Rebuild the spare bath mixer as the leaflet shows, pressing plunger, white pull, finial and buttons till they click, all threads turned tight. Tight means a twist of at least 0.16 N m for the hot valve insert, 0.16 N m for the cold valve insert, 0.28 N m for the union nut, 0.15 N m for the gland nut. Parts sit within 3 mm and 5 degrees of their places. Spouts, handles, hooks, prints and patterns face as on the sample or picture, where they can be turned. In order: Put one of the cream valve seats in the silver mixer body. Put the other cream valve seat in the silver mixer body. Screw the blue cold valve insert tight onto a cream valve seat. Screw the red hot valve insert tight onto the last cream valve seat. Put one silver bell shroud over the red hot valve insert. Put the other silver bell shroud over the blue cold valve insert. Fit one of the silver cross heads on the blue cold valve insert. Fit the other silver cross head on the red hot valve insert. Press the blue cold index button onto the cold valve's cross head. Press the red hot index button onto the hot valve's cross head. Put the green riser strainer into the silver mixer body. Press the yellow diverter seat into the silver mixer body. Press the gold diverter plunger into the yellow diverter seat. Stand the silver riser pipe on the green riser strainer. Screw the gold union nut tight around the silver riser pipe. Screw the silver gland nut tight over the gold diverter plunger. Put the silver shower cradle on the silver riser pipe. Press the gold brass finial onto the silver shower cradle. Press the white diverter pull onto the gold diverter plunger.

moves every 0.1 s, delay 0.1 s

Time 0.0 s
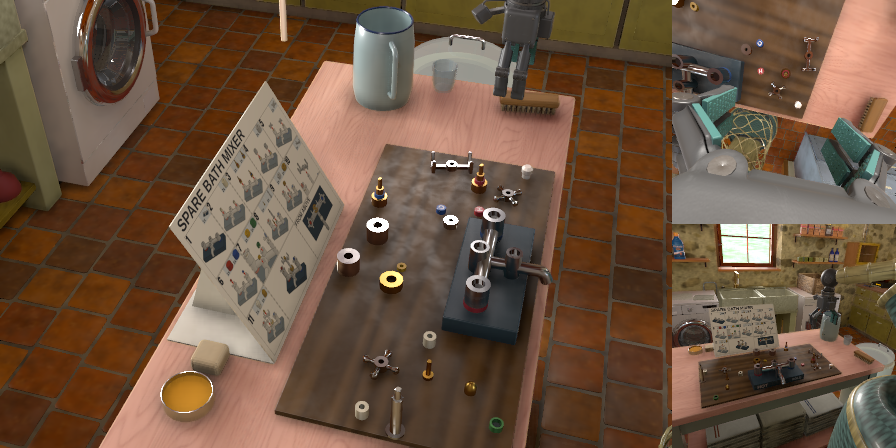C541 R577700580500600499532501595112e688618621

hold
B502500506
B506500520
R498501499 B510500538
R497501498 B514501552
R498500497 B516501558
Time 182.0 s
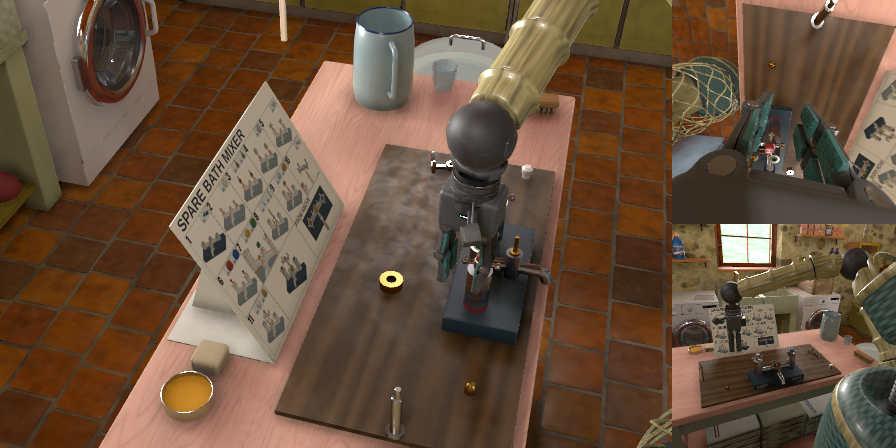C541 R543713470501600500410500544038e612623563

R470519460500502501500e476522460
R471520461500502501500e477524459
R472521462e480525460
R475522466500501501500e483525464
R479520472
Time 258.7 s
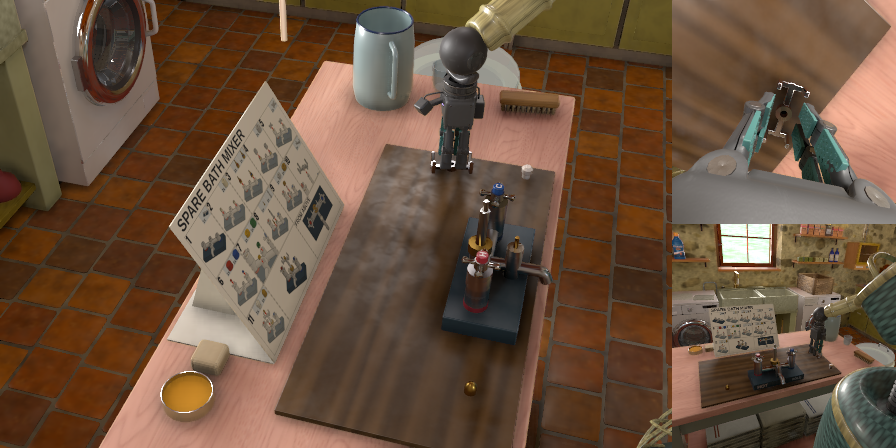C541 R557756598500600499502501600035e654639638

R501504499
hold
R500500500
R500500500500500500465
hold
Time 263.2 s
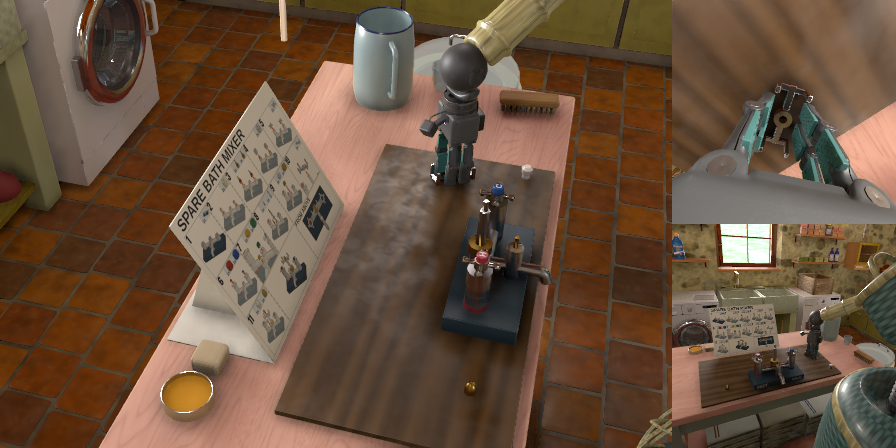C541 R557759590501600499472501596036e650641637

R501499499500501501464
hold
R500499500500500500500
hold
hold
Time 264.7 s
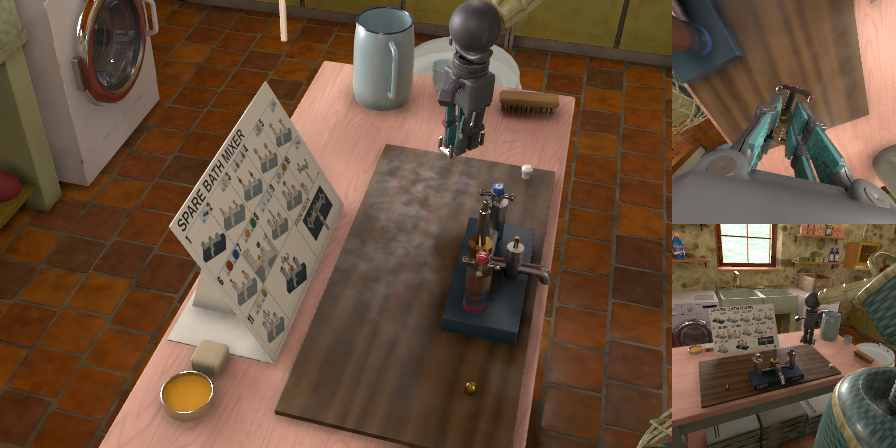C541 R557729575500600500442500581017e656634634

R502469454500484499500e490487482
R501473452500484500500e488488480
R501476451499484500500e486488479
R501480449499484500500e484489477
R501482448499484500500e482489475
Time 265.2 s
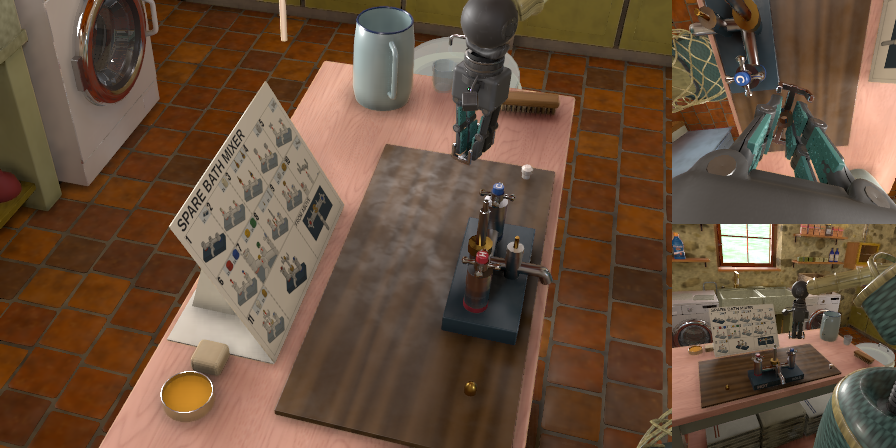C541 R558714550500600500420500560017e650626623

R502486446500484500500e480491474
R502490447500485500500
R501497452499486500500
R501502458499487500500
R501508472499491500500
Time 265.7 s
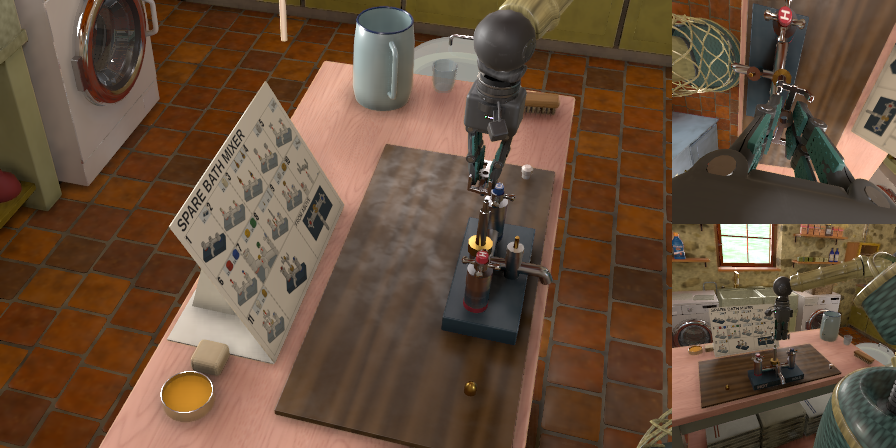C541 R559709523500600500406500535017e640621608

R500510485499494500500
R500507495e493506501
R500503499
hold
hold
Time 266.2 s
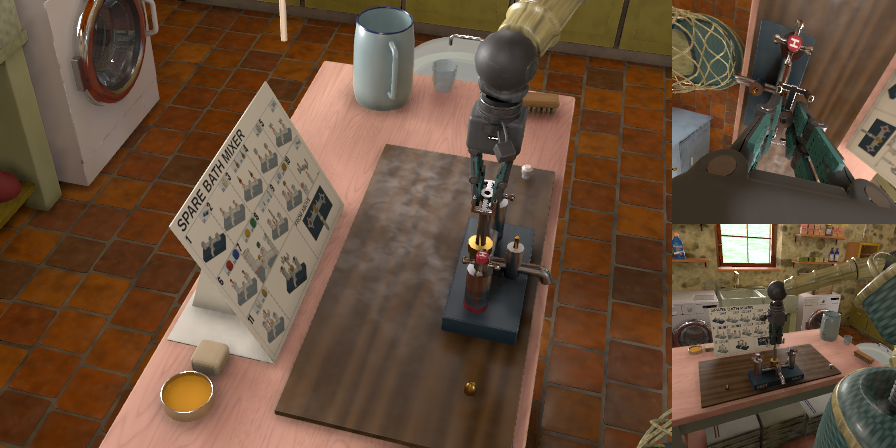C541 R559712517500600499404500528017e635622605

hold
R500500500
R501501500
R501503500
R500505500
R500505500
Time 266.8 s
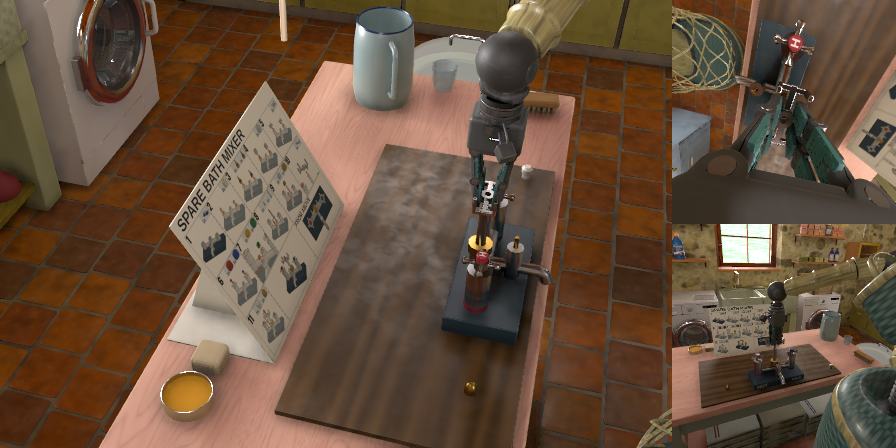C541 R559713517500600499404500528017e634622605

R500505499
R500505499
R500505499
R500505499
R500506499
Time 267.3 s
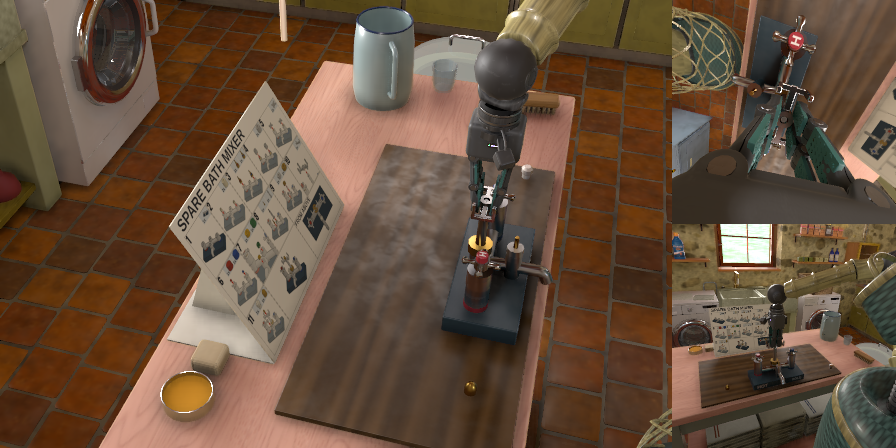C541 R559716517500600499404500528017e634622604

R500506499
R500505500
R500503500
hold
hold
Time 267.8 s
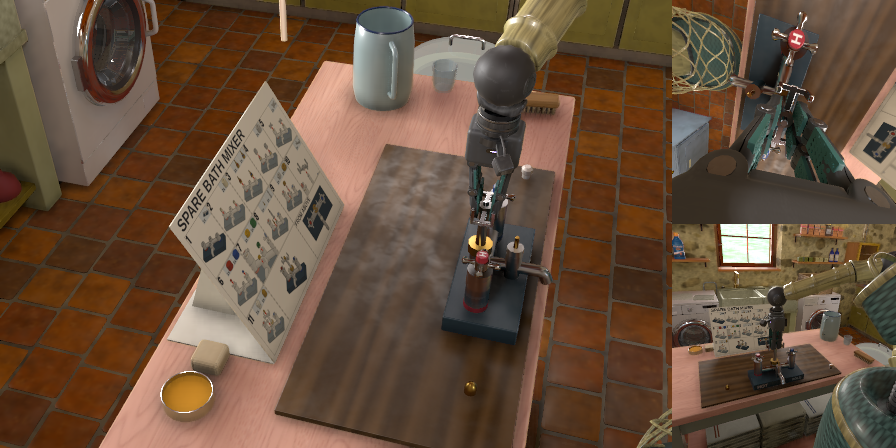C541 R559718517500600499404500528017e633623604

R500501499501500500515
R500500499
hold
hold
hold
hold
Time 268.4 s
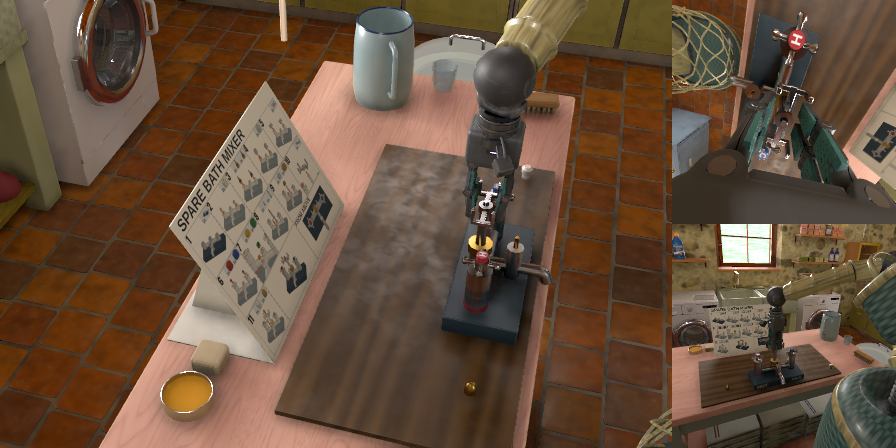C541 R559719517500600500404500528032e633623604

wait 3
R500500501
hold
R501500500
hold
hold
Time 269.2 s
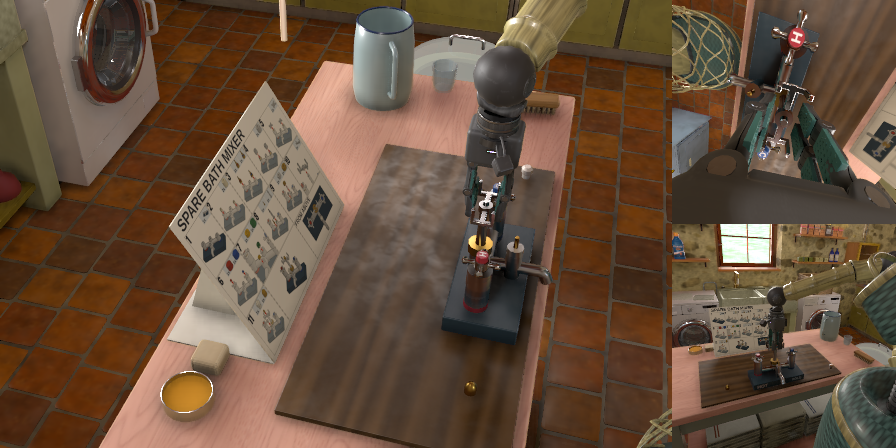C541 R559719517500600500404500528032e633623604

R500490500
R500479499
R500468495e508494499
R498464488e505493494
R495475473e495491479
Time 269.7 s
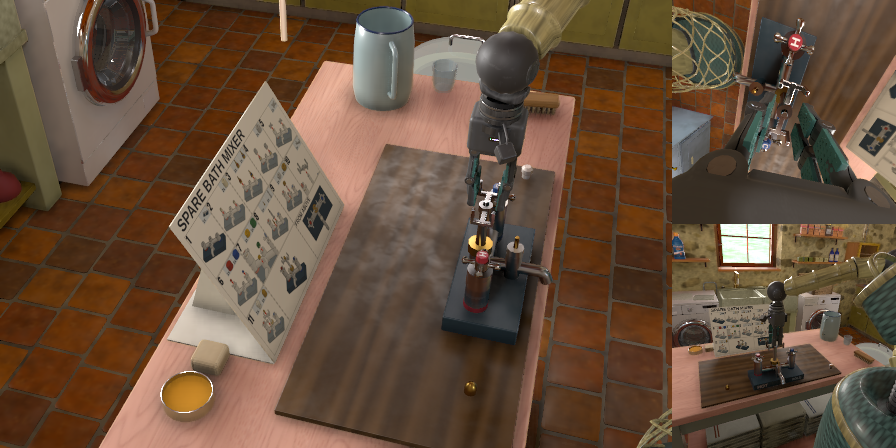C541 R559711516500600500404500528032e635621604

R493493457e483492466
R492508448500500500500e476496459
R492517449e475499459
R493522452e474502460
R493526454499500500504e474505461
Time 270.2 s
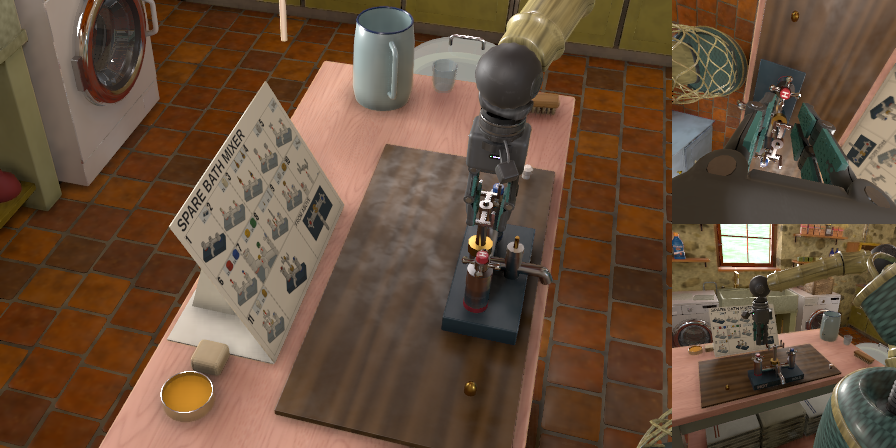C541 R556708495500600500404500528032e627618586

R492529455e475508462
R493532457e476510462
R494534460e476512463
R495537463e477514465
R495541466e477517467
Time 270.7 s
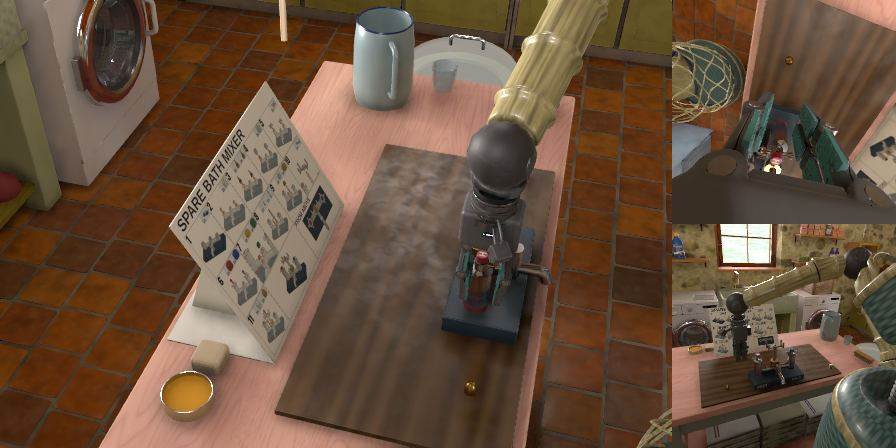C541 R552723472501600500404501529036e614622565

R495544470e478518469
R496542478e482517475
R498538486e485516482
R499529493e489512489
R500520497e493508494
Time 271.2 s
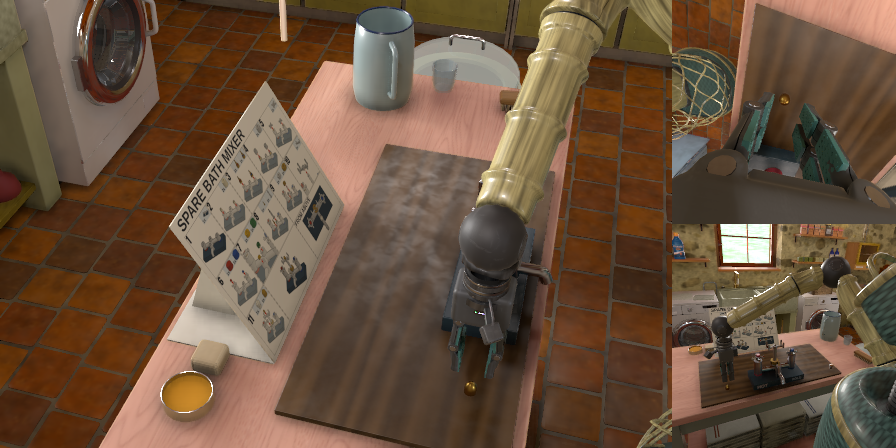C541 R550745458501600500404501528036e603631550

R500510500e497504498
R500504500e499501499
R500500500e500499500
hold
R500501500
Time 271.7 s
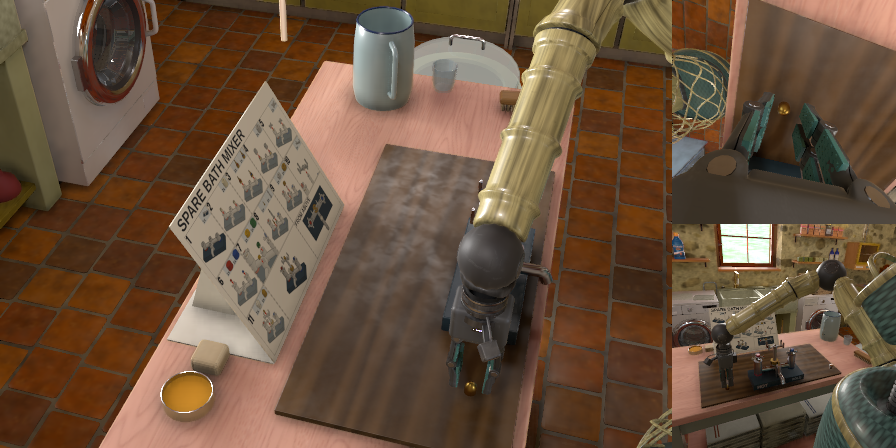C541 R550751457500600499404500528036e601633548

R500508500
R500516500
R500517500
R500513499
R501508500
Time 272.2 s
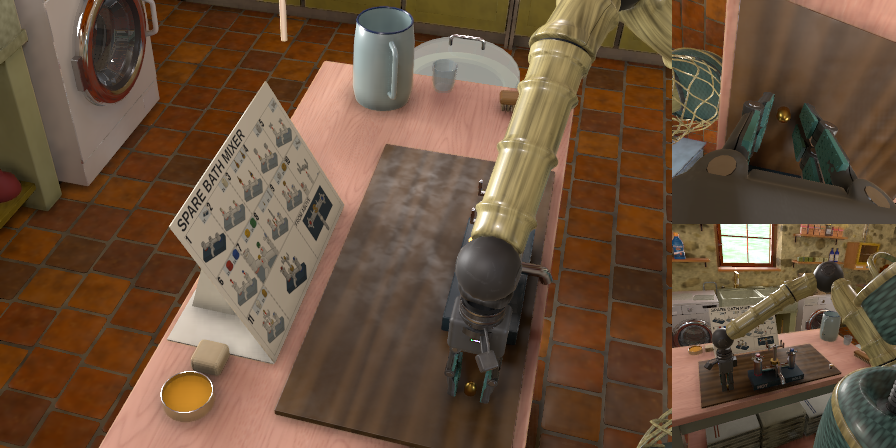C541 R550757457500600499404501528036e600635547

R501504500
hold
R500500500500500500463
R500500500
hold
